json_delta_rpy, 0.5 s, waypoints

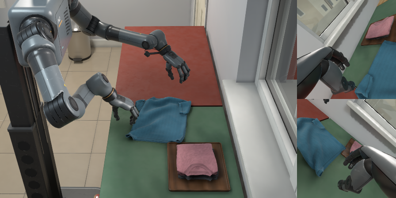R 359 -100 174, -5 4 -100, 100 4 -5, 43, tips 17 17 123, 26 77 125, 6 77 125, -15 77 121. L 597 193 191, 16 -5 -99, -78 61 -16, 43, tips 16 -17 123, 26 -76 125, 6 -77 125, -15 -77 121. Base. Camera 507 -1435 1224, -3 81 -58, 100 2 -1

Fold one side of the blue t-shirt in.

{"right": {"position": {"x": 7.9, "y": 5.8, "z": 5.6}, "rotation": {"roll": -1.4, "pitch": -7.3, "yaw": 13.5}, "grip": 0.46, "thumb": {"thumb_x": 0.1, "thumb_y": -0.2, "thumb_z": 0.0}, "index": {"index_x": -0.1, "index_y": 0.3, "index_z": 0.0}, "middle": {"middle_x": 0.0, "middle_y": 1.0, "middle_z": 0.0}, "ring": {"ring_x": 0.0, "ring_y": 1.0, "ring_z": 0.0}}, "left": {"position": {"x": -6.3, "y": 74.5, "z": 1.4}, "rotation": {"roll": -3.5, "pitch": 1.6, "yaw": 7.0}, "grip": 0.47, "thumb": {"thumb_x": 0.5, "thumb_y": 0.7, "thumb_z": 0.0}, "index": {"index_x": 0.0, "index_y": -1.0, "index_z": 0.0}, "middle": {"middle_x": 0.0, "middle_y": -1.0, "middle_z": -1.0}, "ring": {"ring_x": 0.1, "ring_y": -0.3, "ring_z": 0.0}}, "base": {"forward": 0.1, "left": 0.0, "turn_left": 0.0}}
